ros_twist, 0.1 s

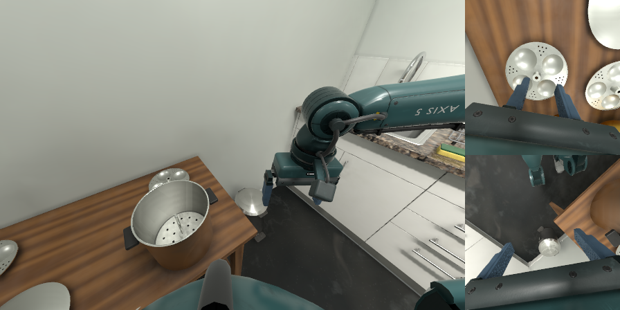R 323 -158 250, 1 1 -100, 4 100 1, 110. L 304 702 121, -1 -1 -100, -99 -14 1, 46. Base. Camera 115 -6 550, 79 -6 -62, -7 -100 0

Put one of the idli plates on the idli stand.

right_twist: {linear: {x: 0.000, y: 0.000, z: 0.000}, angular: {x: 0.00, y: 0.00, z: 0.00}}
right_gripper: {position: 0.110}
left_twist: {linear: {x: -0.006, y: 0.017, z: -0.117}, angular: {x: 0.00, y: 0.00, z: 0.00}}
left_gripper: {position: 0.046}
cmd_vel: {linear: {x: 0.000, y: 0.000}, angular: {z: 0.00}}
